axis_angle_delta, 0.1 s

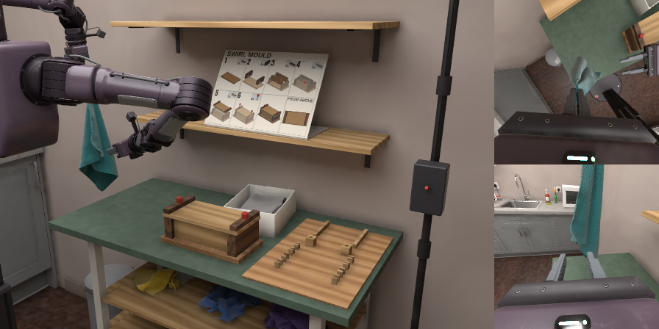R 428 -17 1159, 20 93 -32, 98 -16 15, 40. L 485 161 1378, 13 0 -99, -56 -82 -7, 3. Base. Camera -702 -1145 1588, 84 46 -30, 48 -88 0

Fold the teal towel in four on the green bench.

right position: -0.1 1.3 0.7; rotation: -0.86 -0.49 0.15 6.5; gripper: 3.6
left position: 0.0 0.0 0.0; rotation: 0.37 -0.39 -0.84 0.1; gripper: 0.0
base: 0.0 0.0 0.0
